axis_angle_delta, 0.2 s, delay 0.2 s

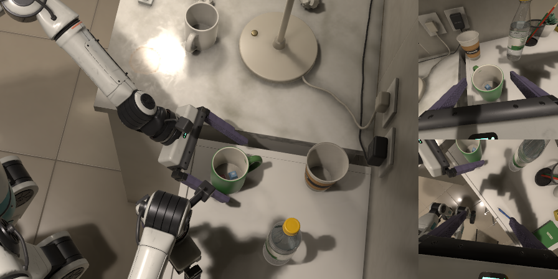R 311 -385 188, 0 0 -100, 0 -100 0, 128. L 537 -289 69, 47 -64 -61, -80 -60 0, 128. Camera 155 -638 1473, 25 28 -93, 81 -58 4

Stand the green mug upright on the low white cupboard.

right position: 0.0 0.0 0.0
left position: -2.8 3.7 6.9
